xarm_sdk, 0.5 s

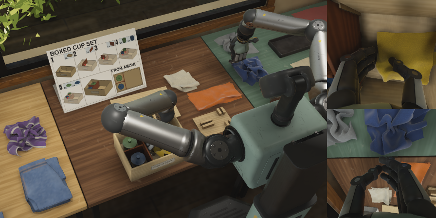R 648 -250 106, 14 0 -99, -99 -1 -14, 0, tips 0 -7 145, 23 3 146, 0 7 148, -23 2 146. L 360 305 30, 0 12 -99, 1 -99 -12, 32, tips 0 26 145, 23 -23 147, 0 -24 147, -23 -23 147. Base. Camera -522 772 1554, 55 -30 -78, -42 -91 5
right.set_servo_cartesian([648.1, -250.3, 105.6, -172.1, 0.1, -89.5])
right.set_gripper_position(0)
right.move_thumb(0.0, -7.0, 145.0)
right.move_index(23.0, 3.1, 146.4)
right.move_middle(0.0, 7.4, 147.8)
right.move_ring(-23.0, 2.4, 146.2)
left.set_servo_cartesian([360.1, 305.0, 30.0, -173.4, -0.2, 0.4])
left.set_gripper_position(216)
left.move_thumb(0.0, 26.2, 145.0)
left.move_index(23.0, -23.0, 146.9)
left.move_middle(0.0, -23.6, 146.7)
left.move_ring(-23.0, -23.1, 146.5)
base.move(0.0, 0.0, 0.0)

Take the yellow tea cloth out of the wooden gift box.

right.set_servo_cartesian([648.3, -250.2, 105.6, -172.0, 0.2, -89.5])
right.move_thumb(0.0, -4.1, 144.0)
right.move_index(23.0, 3.2, 146.3)
right.move_middle(0.0, 3.8, 146.8)
right.move_ring(-23.0, 2.3, 146.2)
left.set_servo_cartesian([359.1, 303.1, 27.2, -174.7, -0.5, 0.4])
left.set_gripper_position(237)
left.move_thumb(0.0, 29.2, 146.9)
left.move_index(23.0, -23.0, 146.8)
left.move_middle(0.0, -23.0, 146.6)
left.move_ring(-23.0, -23.0, 146.4)
base.move(-0.1, 0.1, 0.0)
